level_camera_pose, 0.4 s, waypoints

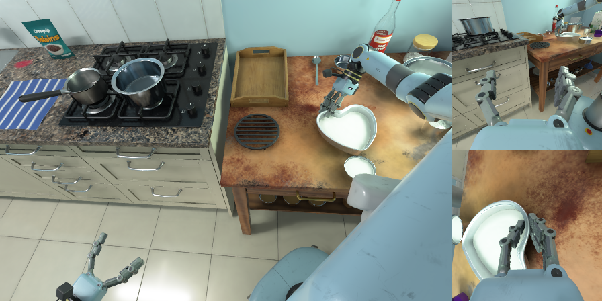R 301 756 643, -49 77 -40, -19 36 91, 7. L -353 654 149, 50 7 86, 86 13 -50, 104. Camera 792, -10 83 55, 99 12 0
R575689411451577460481536591007 L412663287550507586586513450104

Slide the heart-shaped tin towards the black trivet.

R549689401456576453468536588005
